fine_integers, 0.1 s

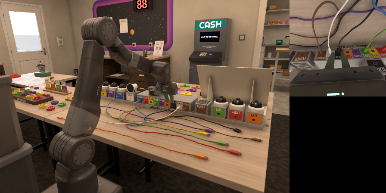R 659 -92 101, 50 3 -87, -5 100 0, 19. Base. Camera -304 -561 453, 80 53 -29, 55 -84 -3
65869,-9172,10088,-683,26154,198,1919,0,0,0

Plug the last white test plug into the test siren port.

63162,-3307,10724,-2621,26057,721,1920,-3,0,-2
